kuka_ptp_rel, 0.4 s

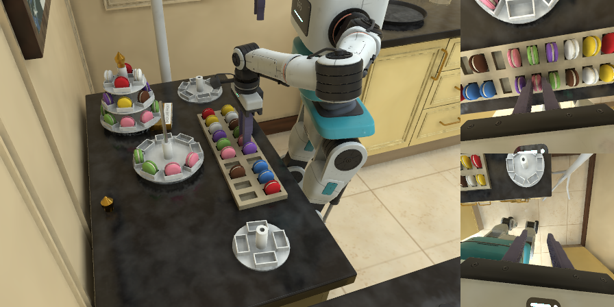R joints 134 52 -88 134 -45 97 -95, 240 -179 249, 0 0 -100, 0 -100 0, 50. L joints 110 62 -118 130 -89 76 78, 343 251 34, 0 0 -100, 21 -98 0, 21. Torso joints 392. Base. Camera 472 1120 707, -7 -76 -64, -99 10 -1

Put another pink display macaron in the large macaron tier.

L: PTP_REL {A1 2.63, A2 0.31, A3 2.35, A4 -0.21, A5 3.92, A6 3.02, A7 -0.92}
L: GRIP(15.1)
